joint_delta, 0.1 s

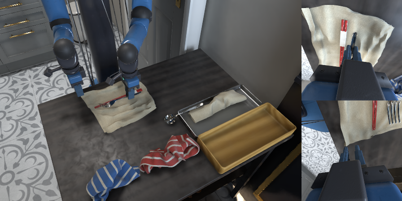R joints 7 -12 123 0 -110 -97, 350 -250 55, 0 0 -100, 100 -1 0, 21. L joints -35 17 85 2 -101 125, 457 -57 36, 0 -4 -100, 100 0 0, 9. Torso joints 650. Base. Camera 1106 -290 790, -58 30 -76, 46 89 -1

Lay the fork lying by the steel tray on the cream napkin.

R499500500500500501500 L497500485502517502497 B500500500
